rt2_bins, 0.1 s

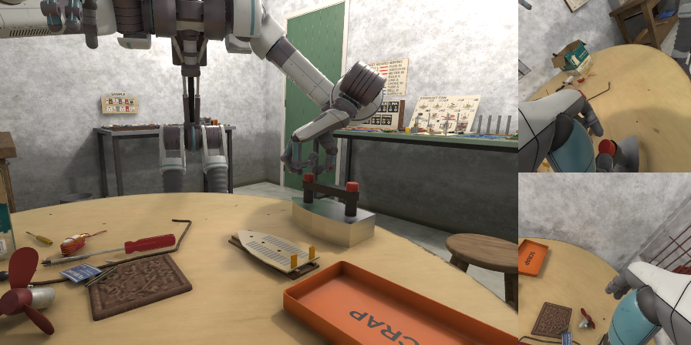R 613 -211 423, 0 0 -100, 100 0 0, 119, tips 21 -14 152, 30 130 154, 6 130 155. L 548 257 126, 0 0 -100, 8 100 0, 18, tips 24 -31 133, 25 -85 135, 9 -54 93. Base. Camera 1236 -54 291, -95 25 -21, 25 97 0

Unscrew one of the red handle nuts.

0 128 128 128 128 128 128 0 128 128 128 128 128 128 128 128 128 128 128 125 128 127 106 219 128 127 128 128 130 128 128 128 128 128 128 128
